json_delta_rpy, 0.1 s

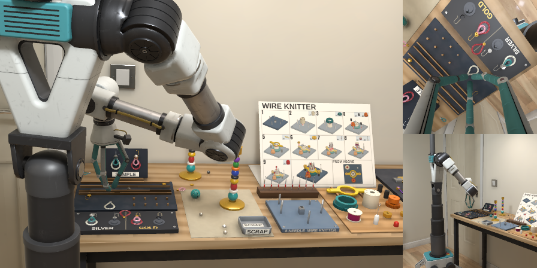R 376 -20 72, 7 -6 -100, -55 83 -9, 9, tips 0 -12 200, 9 5 199, -10 5 199. Base. Camera -911 -409 720, 94 9 -33, 12 -99 7

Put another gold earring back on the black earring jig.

{"arm": {"position": {"x": 3.5, "y": 7.0, "z": -0.3}, "rotation": {"roll": 0.7, "pitch": 0.1, "yaw": -8.3}, "grip": 0.06}}
